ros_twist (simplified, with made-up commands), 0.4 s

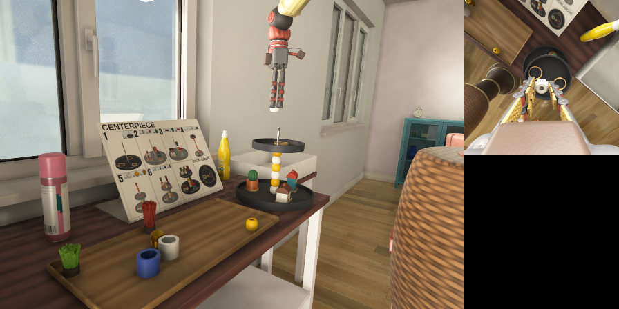R 623 -330 361, -1 1 -100, 60 -80 -1, 31. Base. Camera 198 611 361, 53 -83 -19, -84 -54 4

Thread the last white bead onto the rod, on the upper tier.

twist: {linear: {x: 0.011, y: -0.063, z: -0.080}, angular: {x: 0.00, y: 0.00, z: 0.00}}
gripper: {position: 0.029}
cmd_vel: {linear: {x: 0.000, y: 0.000}, angular: {z: 0.000}}
